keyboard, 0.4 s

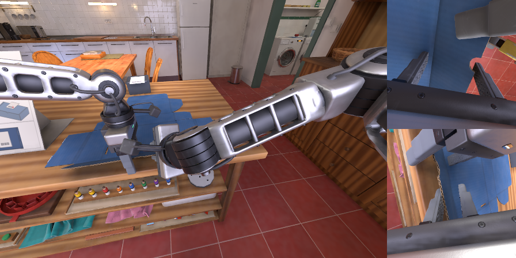R -108 287 270, -53 62 58, -15 -74 66, 26. L -175 313 264, 2 100 -10, 21 -10 -97, 78. Base. Head 0 38. Camera 332, 0 61 79, 100 0 0

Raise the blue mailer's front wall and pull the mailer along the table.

R> a1 f11 s2 k1 q6 j5 x16 L> x1
